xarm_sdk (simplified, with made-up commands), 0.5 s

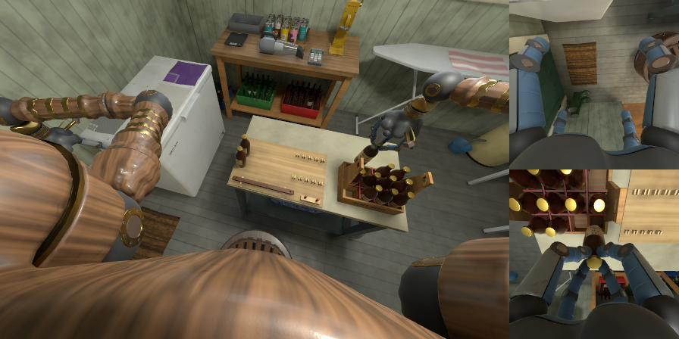R 633 -435 277, 0 0 -100, 75 66 0, 19, tips 0 -19 177, 19 0 178, 0 20 178, -19 0 178. L 334 810 237, -1 0 -100, 61 -80 0, 195, tips 0 110 179, 110 0 179, 0 -110 179, -110 0 179. Base. Camera 100 12 884, 45 9 -89, 19 -98 0
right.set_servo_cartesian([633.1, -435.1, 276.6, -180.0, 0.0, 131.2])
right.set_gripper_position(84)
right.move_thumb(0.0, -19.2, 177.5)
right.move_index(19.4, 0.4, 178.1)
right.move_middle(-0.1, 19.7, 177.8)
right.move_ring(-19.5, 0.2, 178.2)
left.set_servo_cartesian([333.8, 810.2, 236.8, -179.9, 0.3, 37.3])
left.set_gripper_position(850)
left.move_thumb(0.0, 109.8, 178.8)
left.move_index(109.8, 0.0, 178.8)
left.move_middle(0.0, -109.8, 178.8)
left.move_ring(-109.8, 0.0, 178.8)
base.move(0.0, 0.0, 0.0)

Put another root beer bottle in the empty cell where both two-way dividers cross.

right.set_servo_cartesian([609.3, -488.8, 248.8, -179.7, 0.2, 131.1])
right.set_gripper_position(21)
right.move_thumb(0.0, 3.0, 163.0)
right.move_index(-15.8, 0.4, 153.5)
right.move_middle(-0.1, -14.4, 154.2)
right.move_ring(15.8, 0.2, 153.5)
left.set_servo_cartesian([333.9, 809.7, 237.0, -179.8, 0.3, 37.3])
base.move(0.1, -0.1, 0.0)
